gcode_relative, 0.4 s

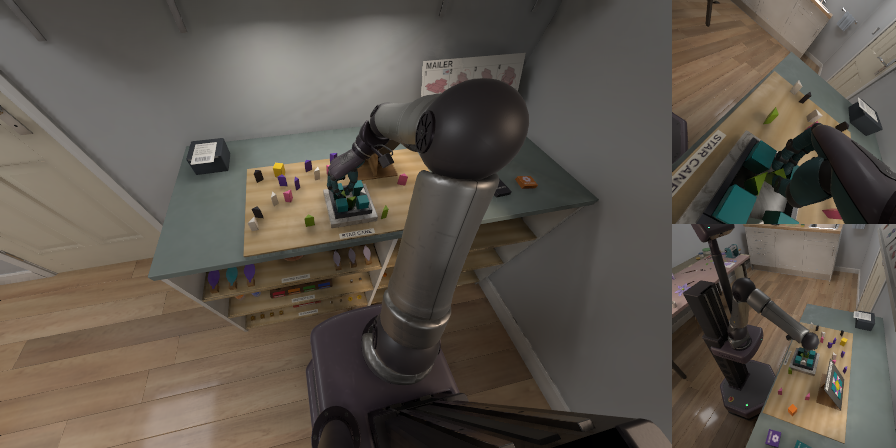R 484 18 902, -2 -4 -100, 0 100 -4, 5, tips 15 35 124, 24 54 125, 6 57 126, -10 41 59, -21 40 54. Base. Head -12 54. Camera 13 139 1418, 57 -12 -81, -20 -98 0

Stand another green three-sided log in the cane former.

G91 G1 X0.1 Y-0.4 Z-0.5 A0.0 B0.0 C0.0 S4.5
M100 (thumb) -0.1 -6.4 0.6
M100 (index) 0.5 1.8 1.6
M100 (middle) 0.1 3.0 2.1
